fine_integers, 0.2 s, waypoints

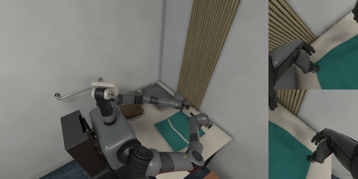R 739 -151 63, -4 0 -100, 100 -2 -4, 51, tips 17 13 123, 27 80 125, 6 81 124, -16 81 121. L 755 67 64, -4 0 -100, -100 4 4, 50, tips 16 -13 124, 27 -80 125, 6 -81 125, -16 -81 121. Base. Camera -6 -427 1034, 34 69 -64, 86 -50 -8
73875,-15083,6343,-22275,-21785,457,5112,1667,1288,12329,2660,8037,12484,560,8064,12429,-1560,8058,12105,75455,6697,6382,21582,-22409,-405,5044,1637,-1333,12373,2656,-8003,12498,560,-8052,12453,-1560,-8060,12102,0,0,0

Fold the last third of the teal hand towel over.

73914,-15066,5961,-22314,-21804,427,5087,1679,1273,12329,2648,8056,12486,560,8068,12424,-1555,8101,12106,75441,6747,6043,21633,-22431,-363,5075,1645,-1308,12373,2644,-8019,12498,560,-8057,12449,-1553,-8078,12105,4,0,3
